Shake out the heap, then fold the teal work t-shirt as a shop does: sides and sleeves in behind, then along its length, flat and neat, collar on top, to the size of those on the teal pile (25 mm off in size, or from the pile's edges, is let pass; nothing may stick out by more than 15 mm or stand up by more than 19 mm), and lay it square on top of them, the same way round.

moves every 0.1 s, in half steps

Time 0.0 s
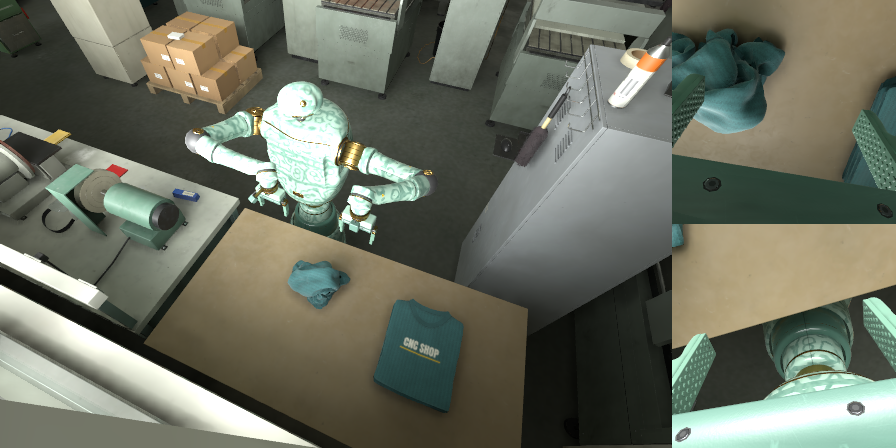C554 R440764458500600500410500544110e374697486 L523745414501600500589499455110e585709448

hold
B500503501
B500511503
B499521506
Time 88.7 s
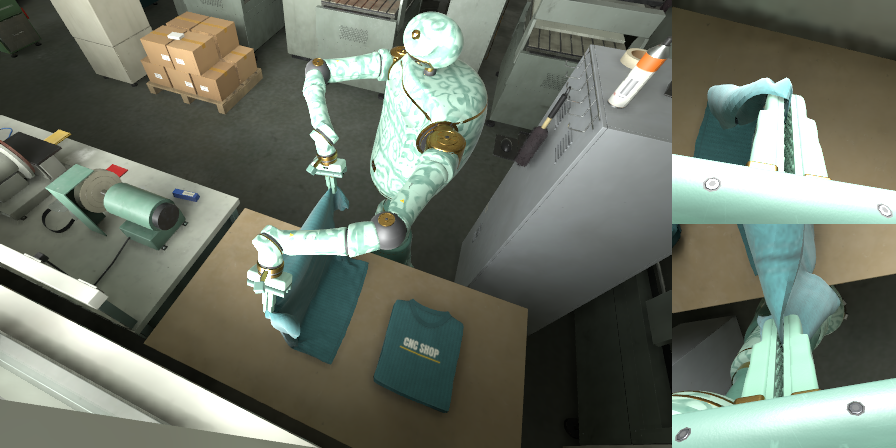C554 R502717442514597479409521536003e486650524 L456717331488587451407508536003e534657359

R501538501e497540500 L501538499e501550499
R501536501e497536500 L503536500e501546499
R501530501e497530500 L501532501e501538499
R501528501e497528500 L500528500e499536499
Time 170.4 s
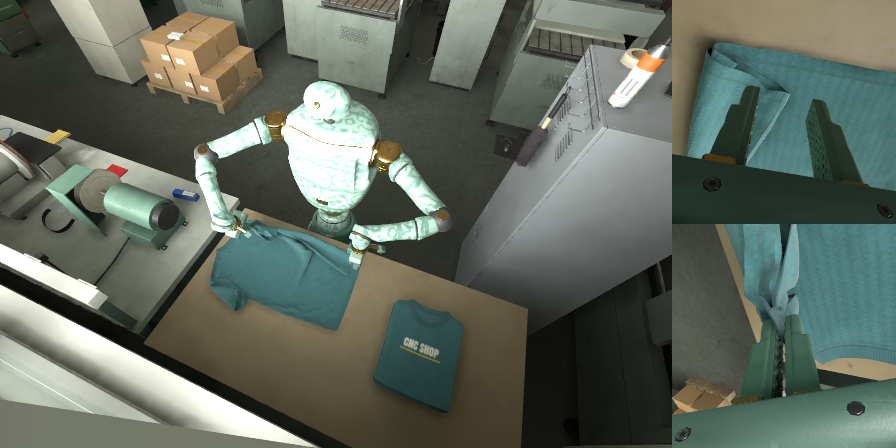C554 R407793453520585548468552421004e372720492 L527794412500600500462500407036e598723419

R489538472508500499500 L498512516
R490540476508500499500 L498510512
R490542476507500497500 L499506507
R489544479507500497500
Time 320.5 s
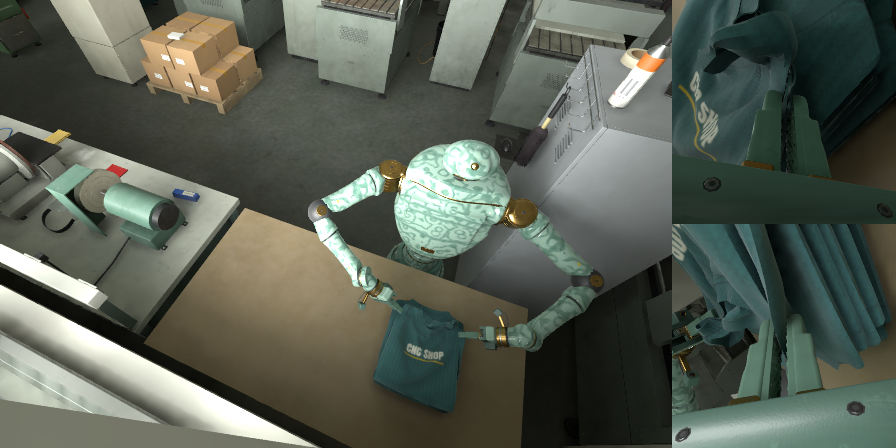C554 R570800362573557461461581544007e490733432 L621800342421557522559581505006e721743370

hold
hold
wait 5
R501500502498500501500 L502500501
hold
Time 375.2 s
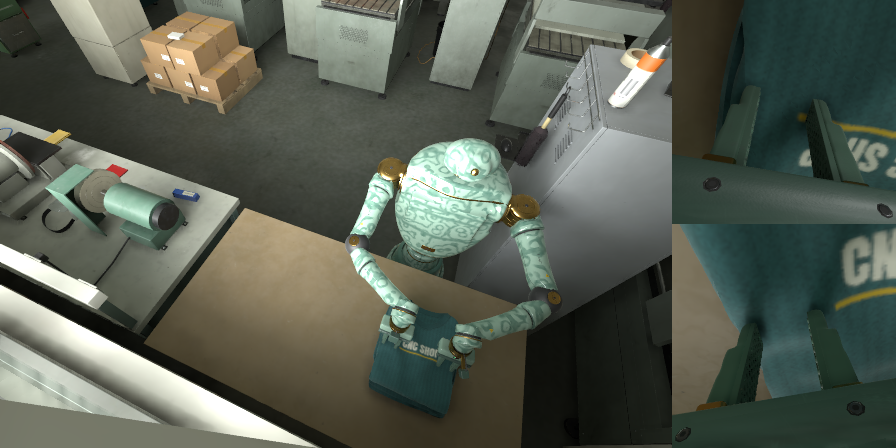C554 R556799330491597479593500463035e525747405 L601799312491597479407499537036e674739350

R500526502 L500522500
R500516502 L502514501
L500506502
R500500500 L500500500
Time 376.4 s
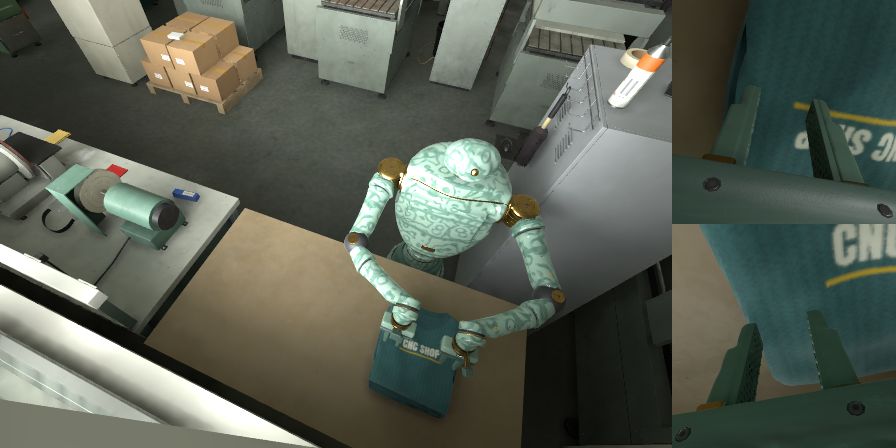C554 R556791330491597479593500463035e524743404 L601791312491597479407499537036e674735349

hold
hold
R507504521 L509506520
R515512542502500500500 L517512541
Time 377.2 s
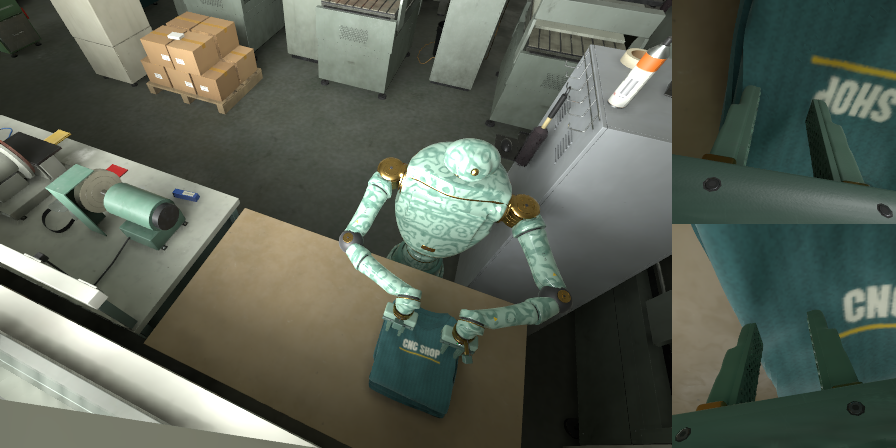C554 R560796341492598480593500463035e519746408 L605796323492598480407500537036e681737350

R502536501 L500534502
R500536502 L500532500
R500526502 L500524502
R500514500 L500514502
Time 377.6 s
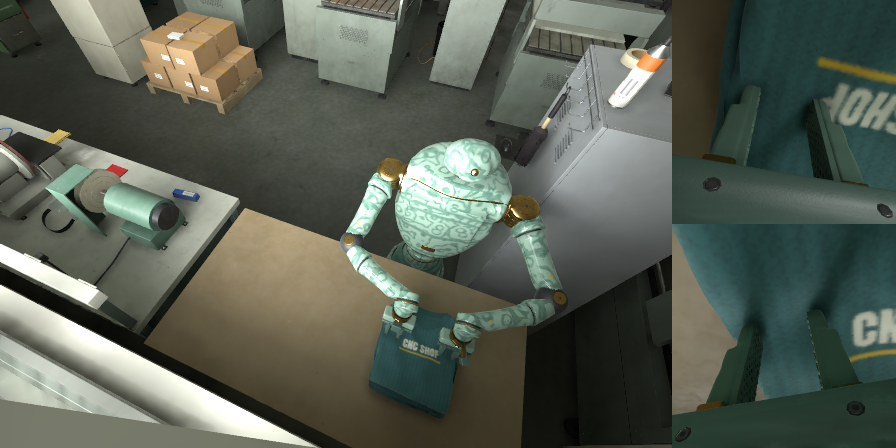C554 R560802341492598480593500463035e520750409 L605802323492598480407500537036e680740351

R500506500
R500500502 L500498500
R500482502 L500484500
R500464502 L500468502
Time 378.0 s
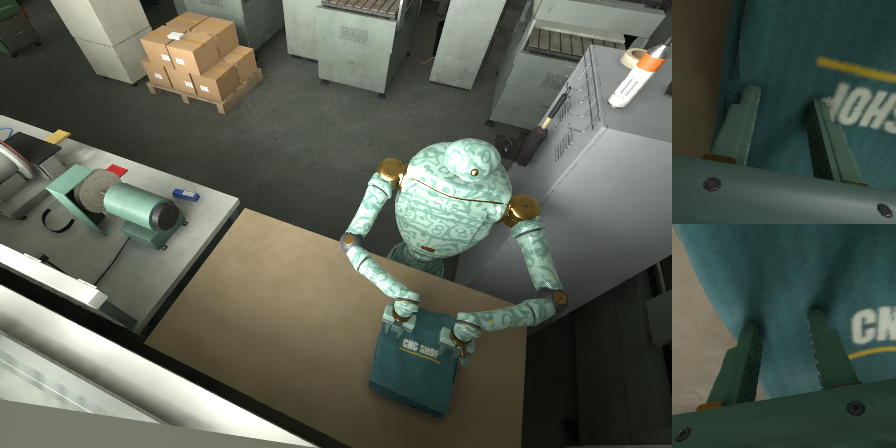C554 R560800341492598480593500463035e520750409 L605800323492598480407500537036e680740351

R504456509 L505458511
R510460522 L508460523
R516476539 L514474538
R518494549 L518494549
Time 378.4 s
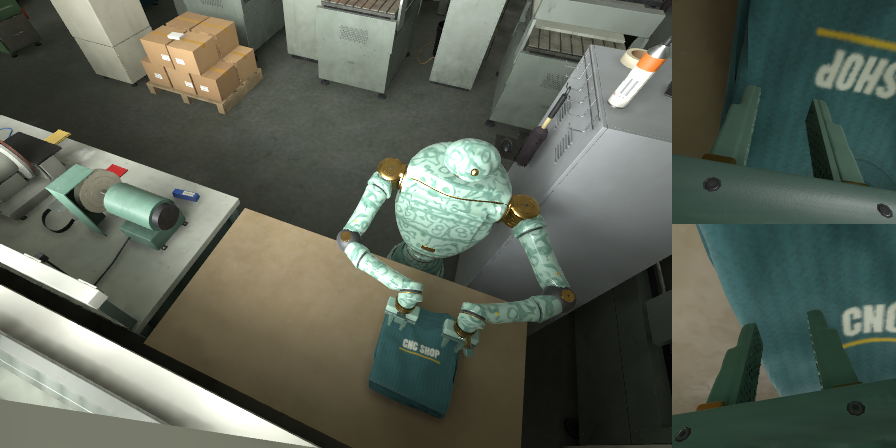C554 R563794347492598480593500463035e517746409 L607794329492598480407500537036e684736351

R516512537 L516514539
R510528522 L510528522
R504536509 L504534509
R501536504 L500532502
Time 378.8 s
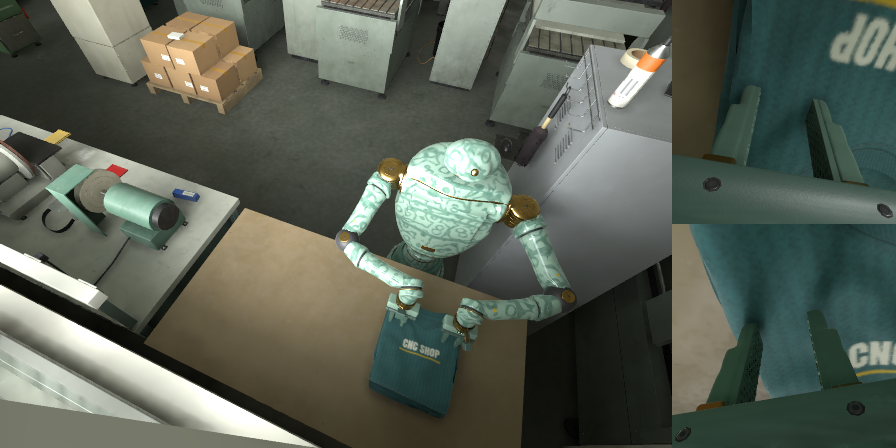C554 R564799351492598480593500463035e516749411 L609799333492598481407500537036e686738352

R500526502 L500524502
R500516502 L500514502
hold
R500500500 L500498500
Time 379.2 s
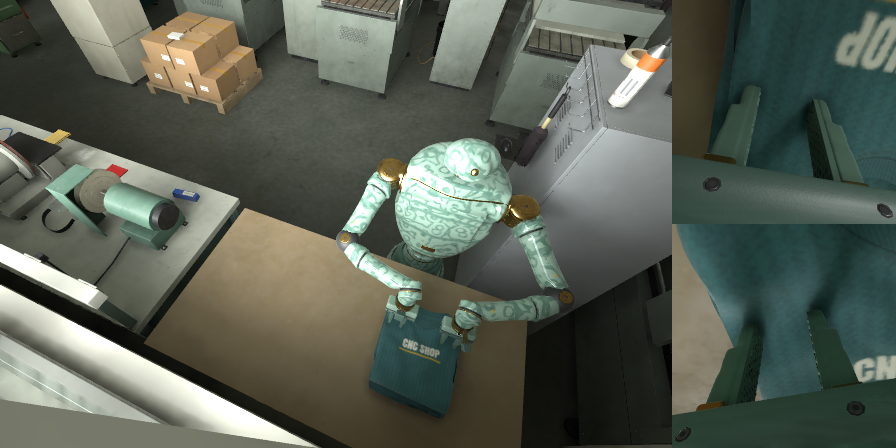C554 R565803351492598480593500463035e516751412 L609802333492598481407500537036e686741352

R500482500 L500484500
R501464504 L500468502
R505456511 L503460512
R510460522 L506460523
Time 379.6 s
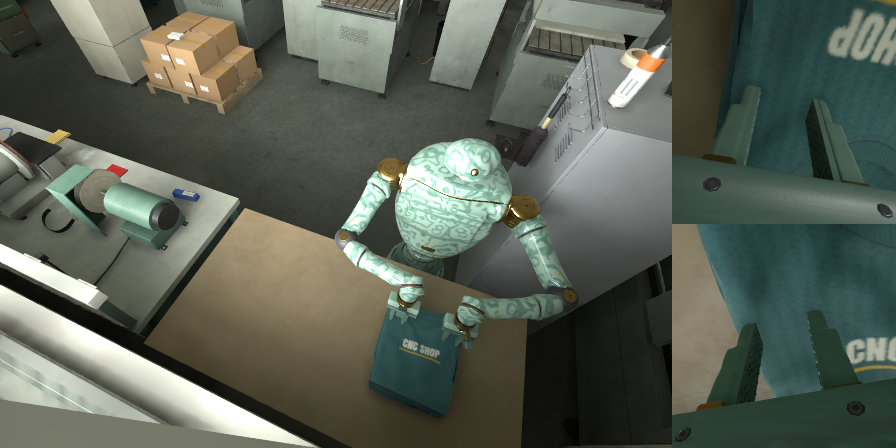C554 R565796353492598480593500463035e515748411 L610796335492598480407500537036e687737352

R518476537 L512474540
R522494546 L517494549e517488502
R518512537 L512514538
R510528522 L508528523
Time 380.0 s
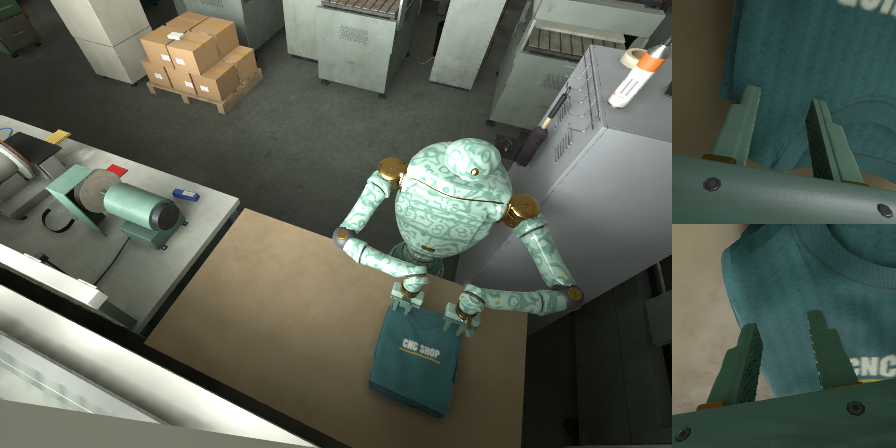C554 R569796361492598480593500463035e513746412 L613796343492598480407500537036e690735352

R504538509 L502534510
R503538503 L501534504
R500528502 L500526502
R500516502 L500516502
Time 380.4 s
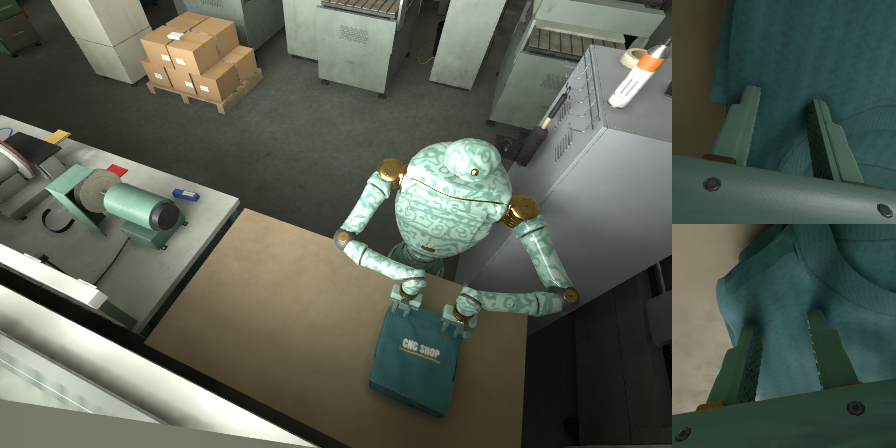C554 R569803361492598480593500463035e514751413 L613802344492598481407500537036e690739353

R500506500
R500500500 L500498500
R500482500 L500482500
R500464500 L500466500
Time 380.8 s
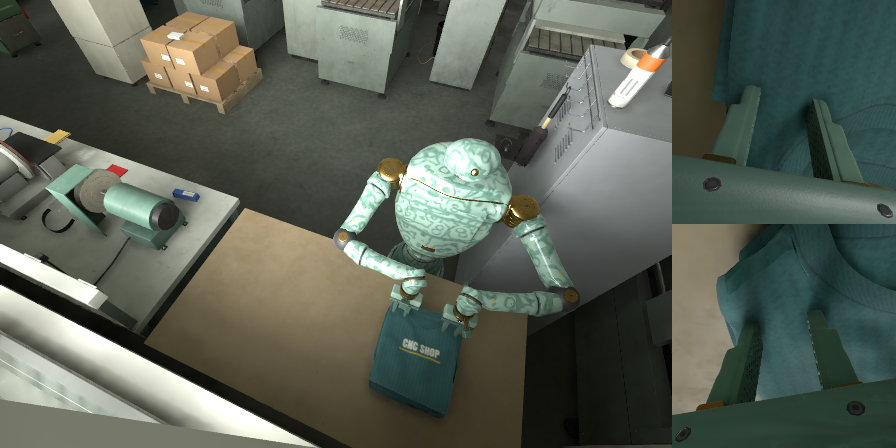C554 R569801361492598480593500463035e514751413 L613800344492598481407500537036e690739353

R500456500 L500458500
R500456502 L500458502
R500462502 L500462500
R500470500 L500470500
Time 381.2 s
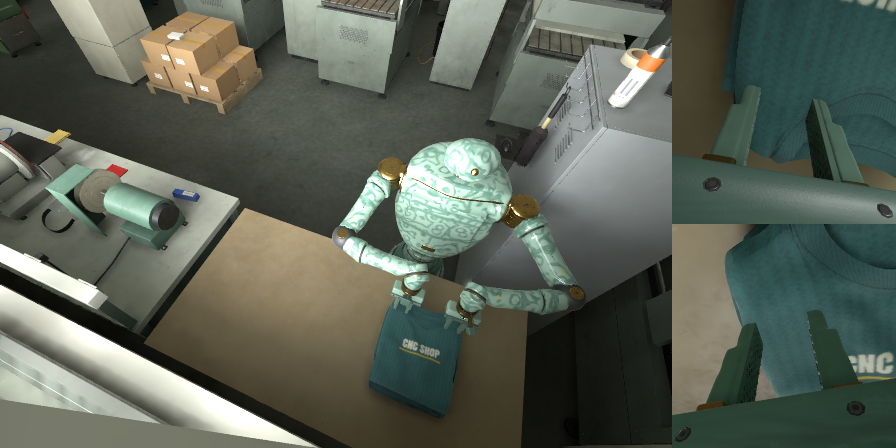C554 R569793361492598480593500463035e513744411 L613793344492598481407500537036e690734352

R500482500 L500482502
hold
hold
hold
R497496503500500500503 L495498497
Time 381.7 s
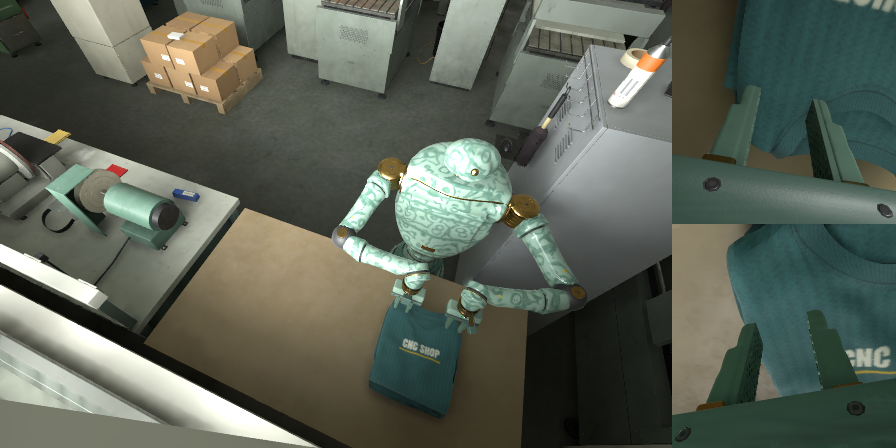C554 R569791361492598480593500463035e512743411 L613791344492598481407500537036e690732351

R491492504500500500508e493504506 L488494493498500500500
R483488506498500500500 L478490487495500503500
R473484509496500501509 L470488481495500503503
R468480510496500501500 L463486476492500502500
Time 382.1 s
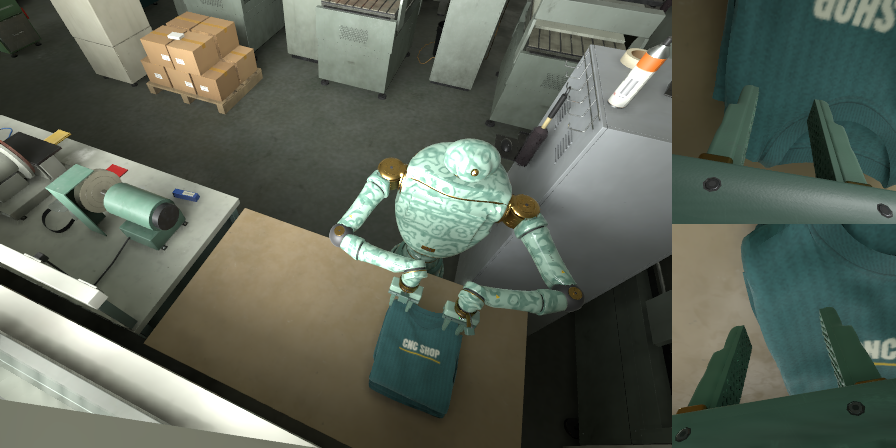C554 R566788362492597479593500463052e509742413 L608789341491597478407499537039e687732350

R464478511496500501507 L460486471490500502500
R462478512497500503500 L459486467491500504500
R462478512497500503509 L461488467491500504500
R462480512 L463492466491500504500
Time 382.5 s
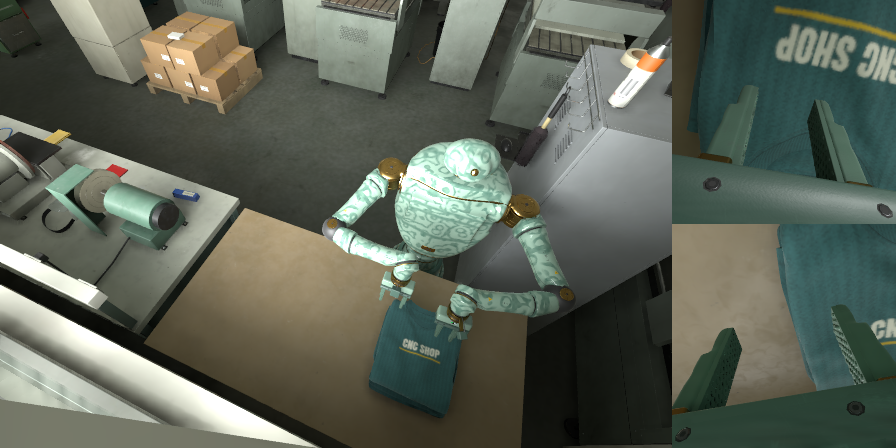C554 R557784365490597476593500463068e503739418 L599786334489595472407500537039e679732349

R460482512496500501510 L464494464493500504500
R460484512494500500500 L466496463
R460484512493500496511 L466498463
R462484512492500494500 L468500463498500500500
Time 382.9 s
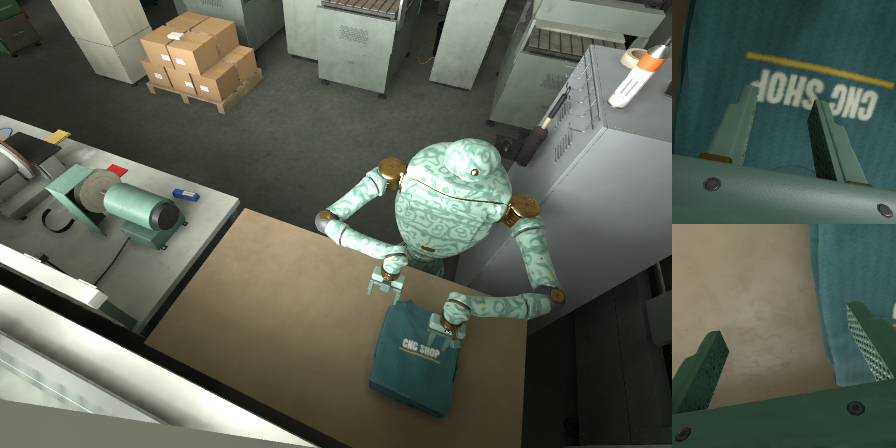C554 R548780367492596472593497463089e496738426 L591786325487594469407500537039e671733349

R465486509492498492500 L471502466
R477490506 L482500478
hold
hold
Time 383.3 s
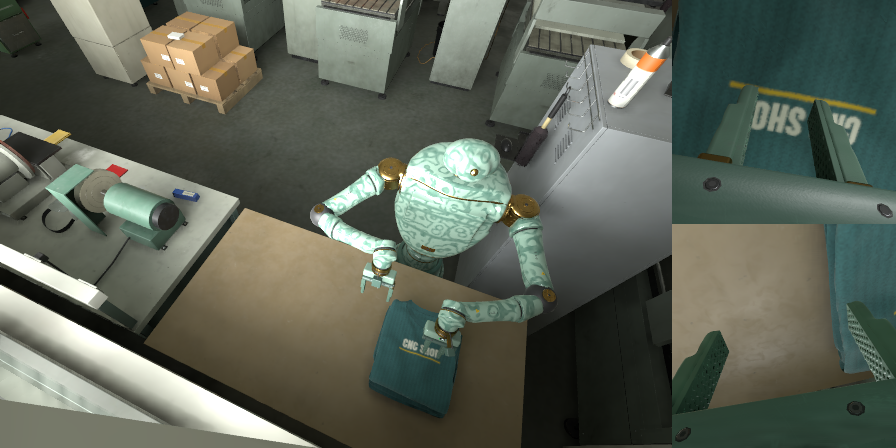C554 R543778368496595468593492464089e492739433 L587786320487594468407500537039e667733349

R502500500
hold
hold
R484494504497500495511 L487502483
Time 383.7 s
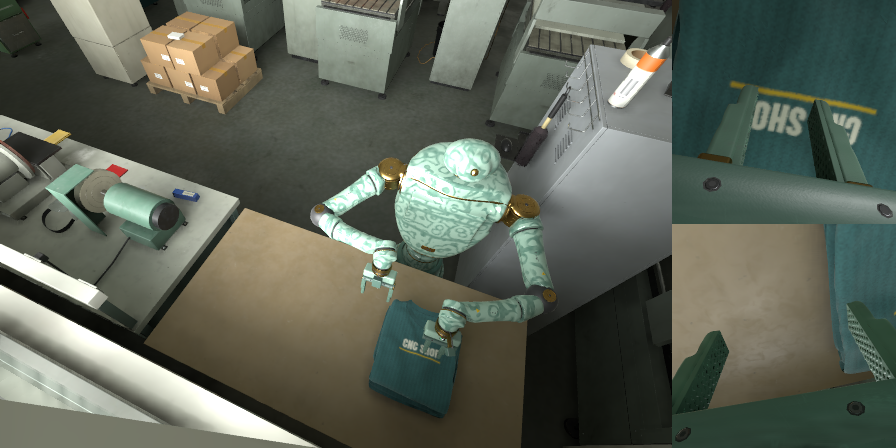C554 R543778368495595468593493464089e492739432 L587786320487594468407500537039e667733349

R467488508492498492519 L477504465
R461488510492498492500 L472504464
R469490508492498494500 L476502469
R481494505495500495500 L486502477
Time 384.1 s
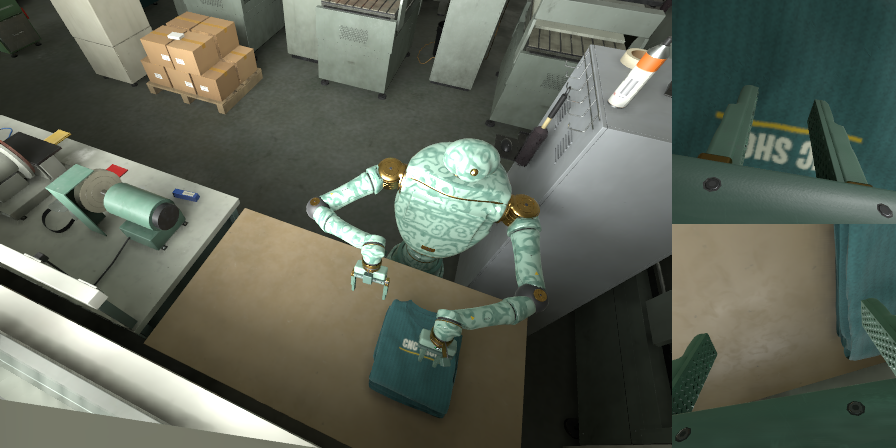C554 R536776370501593463593485466108e487740442 L582787313487594468407500537039e660734350

R488496503497500497500 L493502487
L497500495
hold
hold
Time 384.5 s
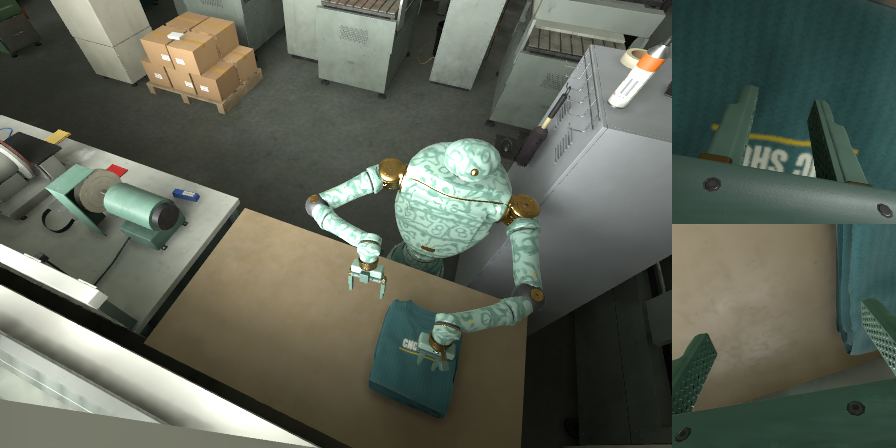C554 R534776370503592462593483466108e486740444 L581787311487594468407500537039e658734350

L495512505500500500497
L488524511500500500492
L487530514
L489530513
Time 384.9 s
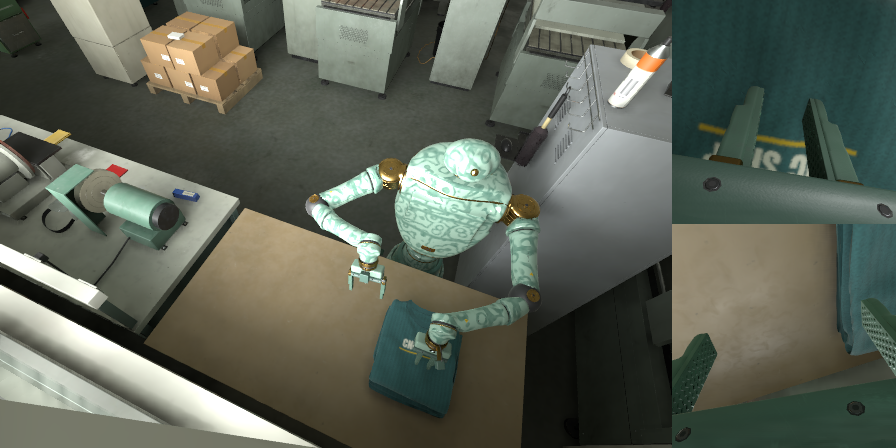C554 R534776370503592462593483466108e486740444 L579791313487594468407500537031e656737351

L494530508
L499532502
L500536502
L500536502
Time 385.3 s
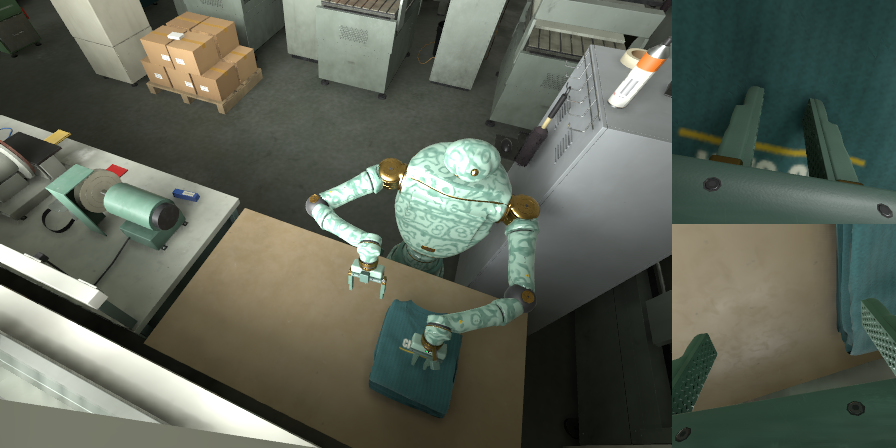C554 R534776370503592462593483466108e486740444 L578799314487594468407500537031e655741352

L502524500
L502514501
L500506502
L500500502
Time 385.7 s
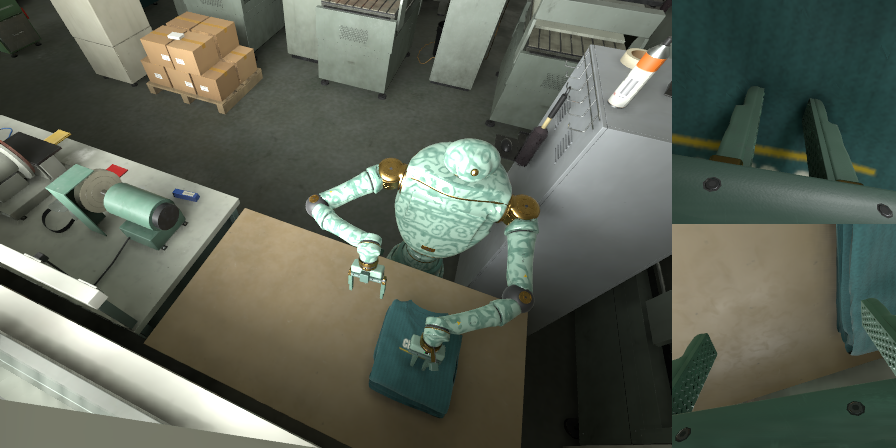C554 R535776370503592462593483466108e486740444 L578802314487594468407500537031e655743352

L500484500
L500466498
L494456491498500500500
L487458481496500501504
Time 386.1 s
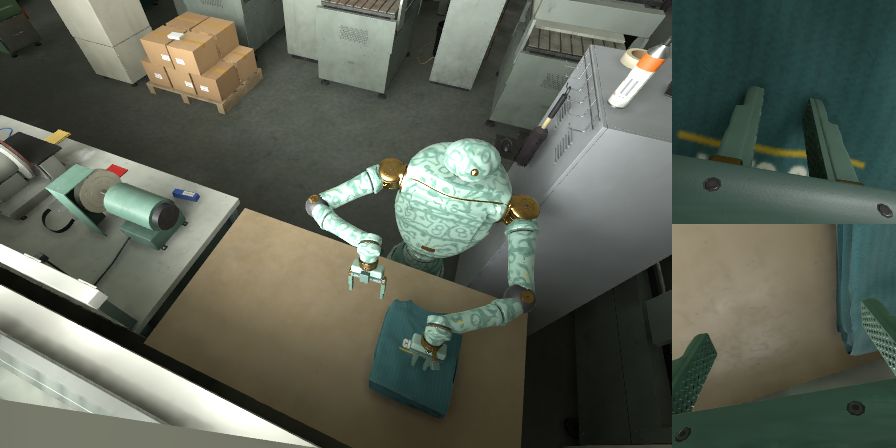C554 R535776370503592462593483466108e486740444 L577797313487594468407500537031e654740352

L476474463494500501500
L469494452493500504500
L476514463493500504500
L486528479
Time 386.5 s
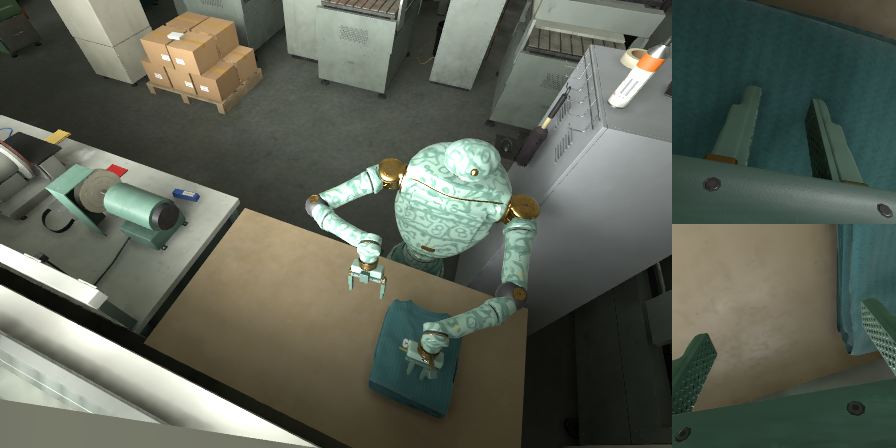C554 R534776370503592462593483466108e486740444 L571795304485592463407500537035e647739353

R500498502 L496534491
L500534498
L500526502498500500500
L500516502
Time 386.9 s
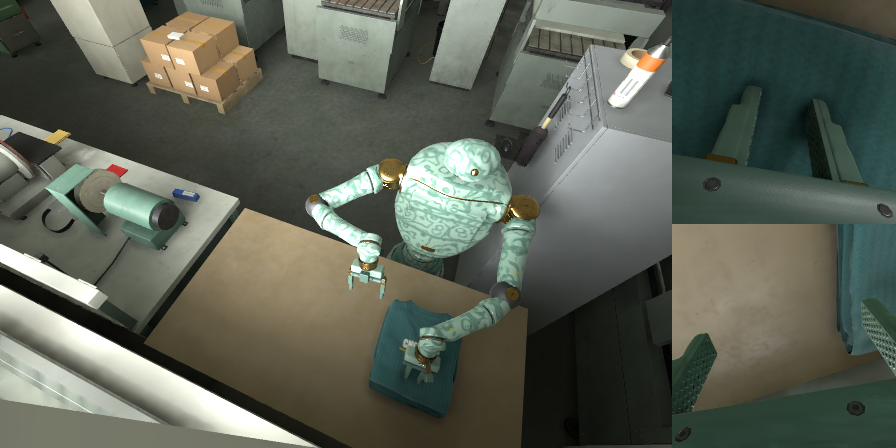C554 R534776370503592462593483466108e486740445 L571801303485591463407500537035e645742355

L500508502
L500500502
L500482500
L500464498
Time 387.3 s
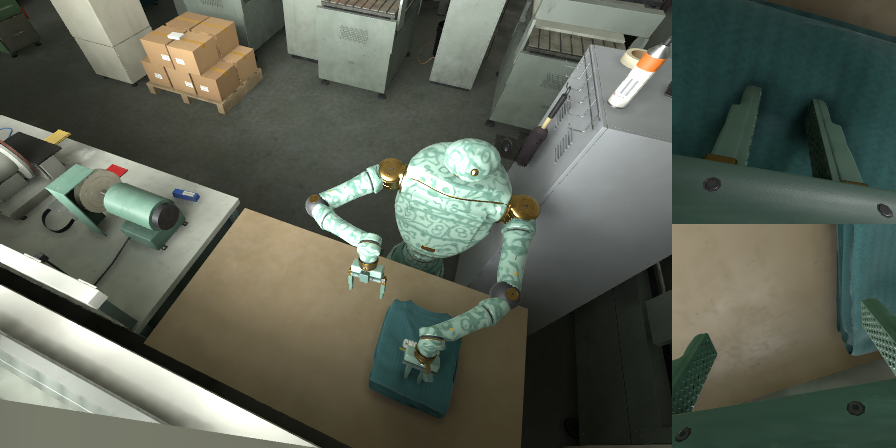C554 R534776370503592462593483466108e486740445 L571801303485591462407500537035e645742355

L495456489496500501500
L489460474495500503505
L482476453491500504500
L477496442487500505500
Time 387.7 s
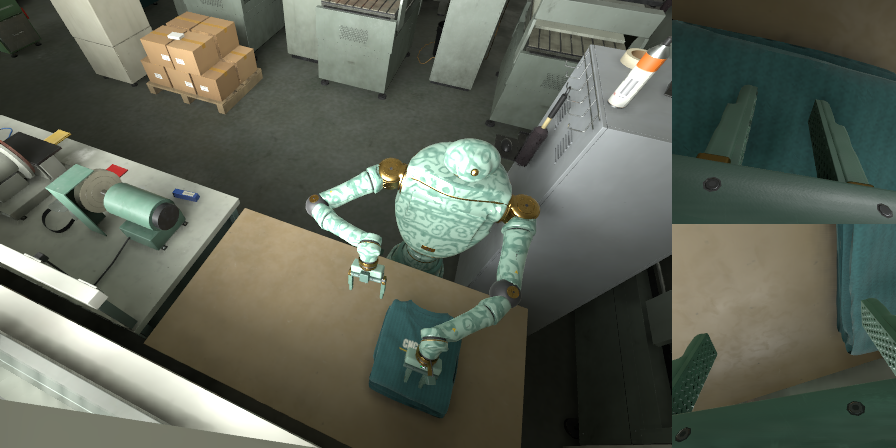C554 R534776370503592462593483466108e486740445 L569793298483590460407499537040e641738355

L482514455488500503500
L490526476492500502500
L498536490
L500538498
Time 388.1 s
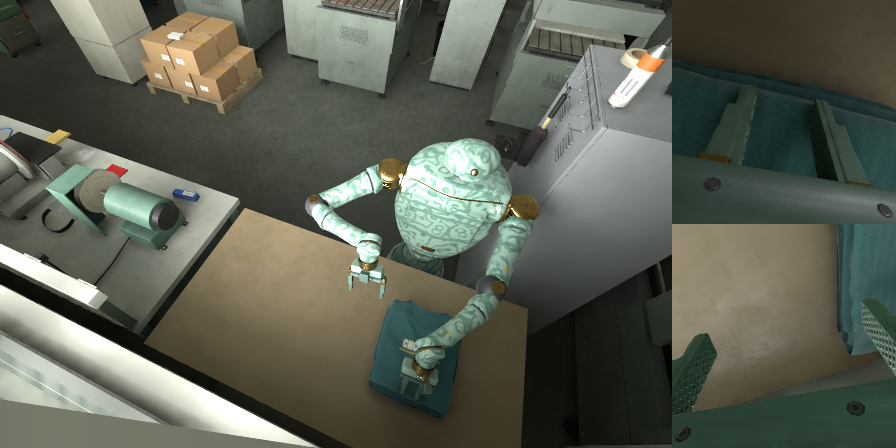C554 R534776370503592462593483466108e486740445 L566798290481587454407500537040e633740360

L500528500
L500516500
hold
L500500502
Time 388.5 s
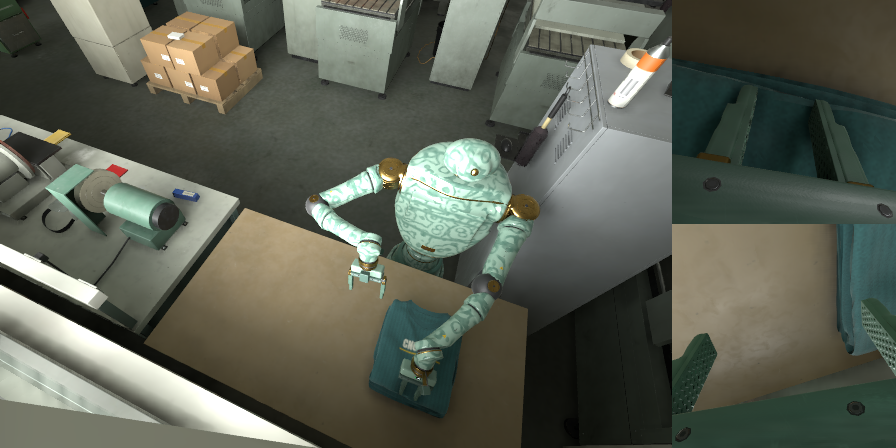C554 R534775370503592462593483466108e486740445 L565802290481586453407500537040e631741361

L500484500
L498466500500500500497
L491456513
L478458528500500502495e508478490
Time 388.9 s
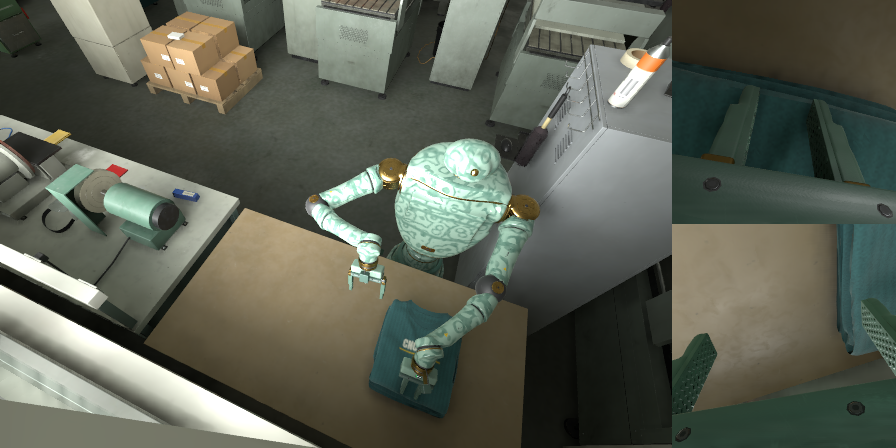C554 R534776370503592462593483466108e486740445 L565796291481586453407500537037e633739359

L460472547e494484500
L451490558e480496511
L465500542e482502509
hold
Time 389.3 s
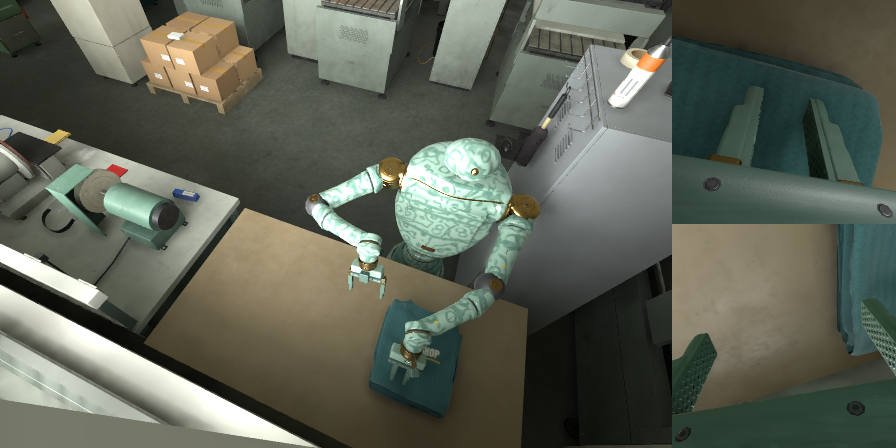C554 R534776370503592462593483466108e486739445 L556793301481586453407500537031e631737360

L500498502
hold
L499500502
L494514508
